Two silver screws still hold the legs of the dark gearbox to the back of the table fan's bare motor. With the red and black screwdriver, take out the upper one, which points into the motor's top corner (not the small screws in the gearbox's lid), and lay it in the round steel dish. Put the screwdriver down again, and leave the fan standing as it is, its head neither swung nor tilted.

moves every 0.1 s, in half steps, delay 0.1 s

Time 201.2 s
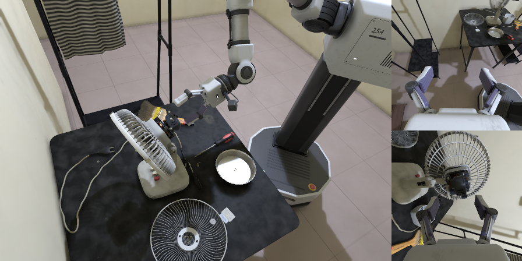C550 R504629374421538452462408491077e542547450 L711617316418551473470502595096e794534374

hold
hold
hold
R496500498500500500500
R487502493502500500500
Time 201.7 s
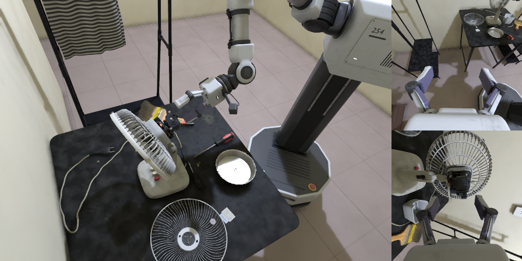C550 R504629374421538452467408481077e542547450 L711617316418551473470502595096e794534374

R479506488504500500500
R472508485
R470510485
R475510486500500500494
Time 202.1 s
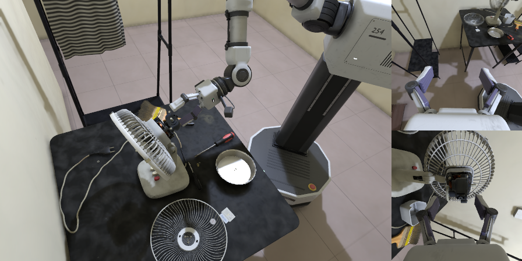C550 R500630372421539453467408479077e543547447 L711617316418551473470502595096e794534374

R481510490
R487506493
hold
hold
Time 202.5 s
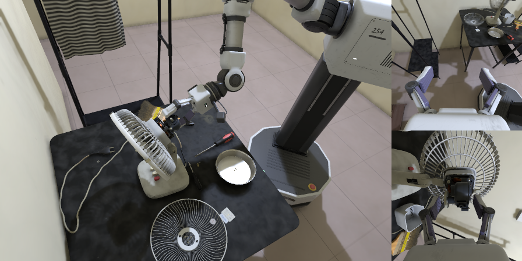C550 R495632369421539453467408479071e544549443 L711617316418551473470502595096e794534374

hold
R500498502500500500487
hold
hold
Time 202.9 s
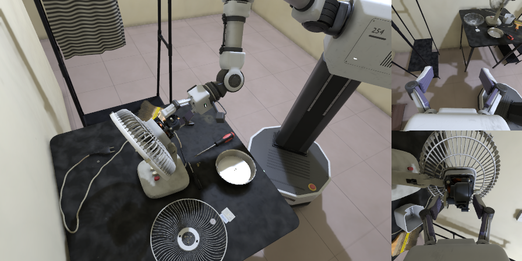C550 R495632369421539453467408479064e544549443 L711617317418551473470502595096e794534374

hold
R502496502500500500460
R502496502500500500460
R502498502500500500460
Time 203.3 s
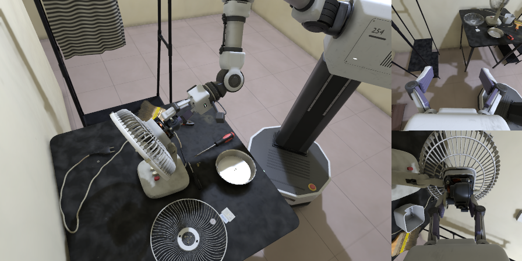C550 R495632369421539453467408479047e544549443 L711617316418551473470502595096e794534374

R502498502500500500460
R502498502500498500460
hold
hold
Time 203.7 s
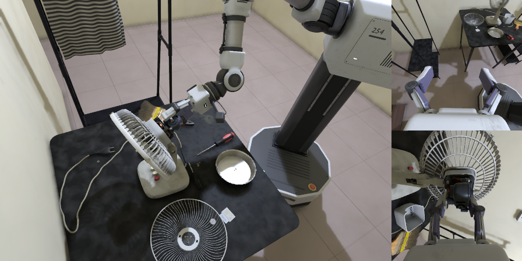C550 R495632369421540453467408478046e544548443 L711617316418551473470502595096e794534374

R502498502498500500500
hold
hold
hold
